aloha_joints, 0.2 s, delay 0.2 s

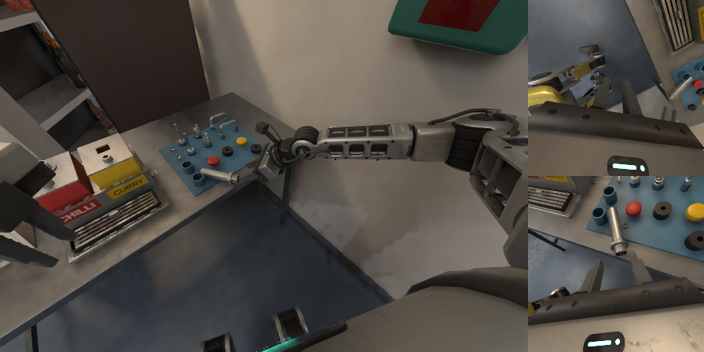R joints 67 48 -92 100 -107 28 -2, 504 -91 842, 41 61 -68, 83 -56 -1, 46. L joints 115 62 -95 138 -69 93 -36, 280 200 1031, 0 0 -100, 92 -38 0, 22. Torso joints 398. Base. Head -17 49. Camera 115 -23 1268, 63 -19 -75, -29 -96 0
[2.014, 1.076, -1.651, 2.406, -1.199, 1.621, -0.634, 0.20, 1.175, 0.845, -1.605, 1.754, -1.868, 0.482, -0.033, 0.42, 0.398, 0.000, 0.000, 0.000, -0.299, 0.851]

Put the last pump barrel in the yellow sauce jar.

[2.014, 1.077, -1.651, 2.406, -1.199, 1.621, -0.635, 0.20, 1.138, 0.753, -1.617, 1.612, -1.798, 0.436, -0.144, 0.42, 0.398, 0.000, 0.000, 0.000, -0.300, 0.850]
